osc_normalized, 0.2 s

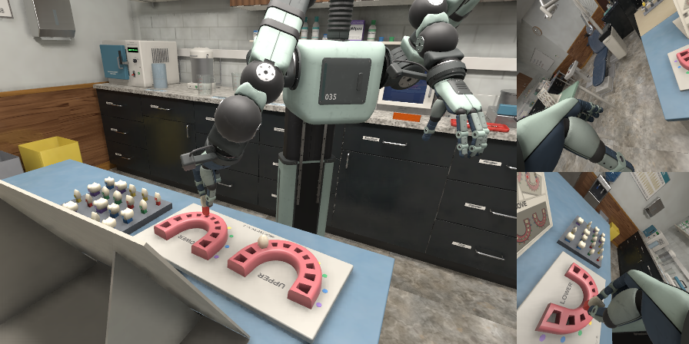R 406 -401 116, 0 -1 -100, -92 -40 1, 3, tips 13 28 104, 13 50 105, 6 37 53, -9 36 47. L 472 46 230, 0 0 -100, -100 0 0, 81, tips 13 10 103, 18 -89 104, 3 -89 105, -11 -90 102. Base. Camera 933 -408 395, -90 19 -39, 20 98 2

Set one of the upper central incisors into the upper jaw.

[0.063, 0.129, 0.002, 0.010, -0.003, -0.229, 1.00, 0.000, 0.000, 0.000, 0.000, 0.000, 0.000, 0.000, 0.000, 0.000, 0.000, 0.000, 0.000, 0.000, 0.000, 0.000, 0.000, 0.000, 0.000, -1.00, 0.000, 0.000, 0.000, 0.000, 0.000, 0.000, 0.000, 0.000, 0.000, 0.000, 0.000, 0.000, 0.000, 0.000, 0.000]
